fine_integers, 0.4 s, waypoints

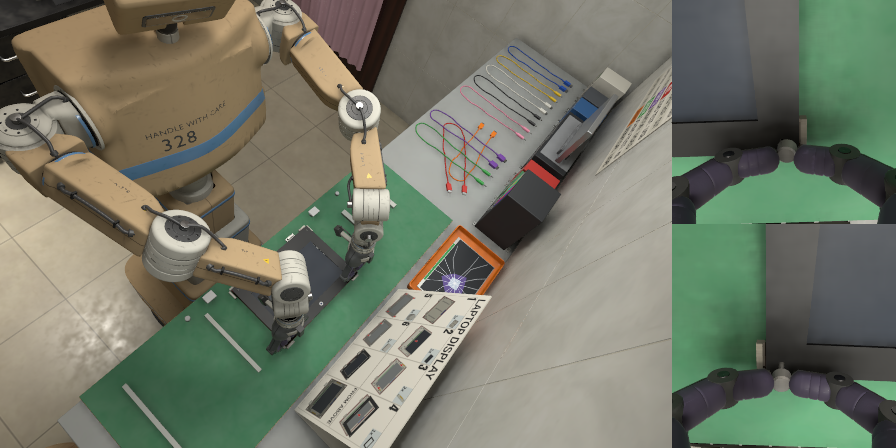R 519 -117 30, 14 0 -99, -1 100 0, 9, tips 0 -14 130, 0 11 130. L 518 135 29, 14 0 -99, -1 100 0, 8, tips 0 14 129, 0 -11 130. Base. Camera 602 -348 1012, -19 48 -85, 73 65 21
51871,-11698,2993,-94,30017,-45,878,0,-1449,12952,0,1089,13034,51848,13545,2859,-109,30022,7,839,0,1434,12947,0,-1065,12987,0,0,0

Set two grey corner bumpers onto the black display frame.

51754,-11926,3036,-92,30010,-35,0,0,-1225,12846,0,636,12842,51799,13494,2874,-100,30026,18,0,0,1224,12835,0,-676,12773,1,7,0
